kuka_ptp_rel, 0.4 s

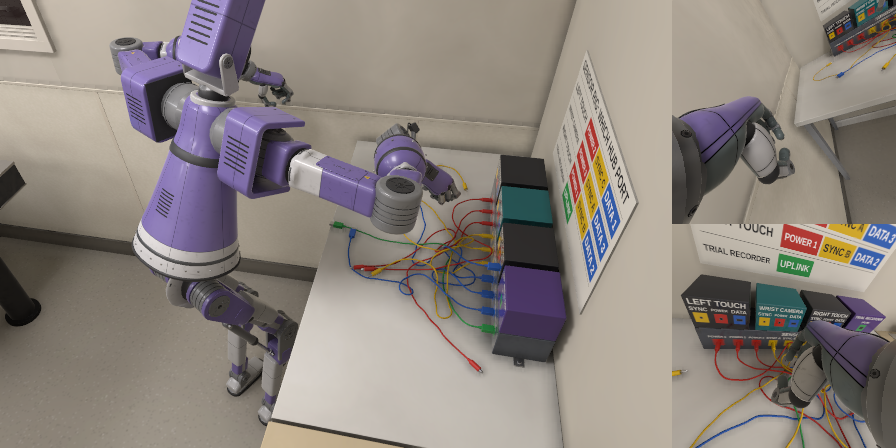R joints 87 85 -78 127 -139 94 -43, 420 -433 146, 34 1 -94, 5 -100 1, 14, tips 17 26 106, 17 67 107, 6 43 74, -10 41 66. L joints 105 81 -89 133 70 -41 22, 428 188 188, 14 -12 -98, -77 60 -19, 7, tips 17 -31 106, 18 -63 108, 6 -43 74, -10 -40 66. Torso joints 468. Base. Camera -531 -922 1041, 53 49 -69, 66 -75 -3

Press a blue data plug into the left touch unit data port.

R: PTP_REL {A1 4.20, A2 -6.26, A3 -4.89, A4 -3.86, A5 -2.49, A6 -15.79, A7 -18.31}
R: GRIP(14.0)
L: PTP_REL {A1 0.09, A2 0.02, A3 0.07, A4 0.05, A5 0.07, A6 -0.08, A7 0.00}
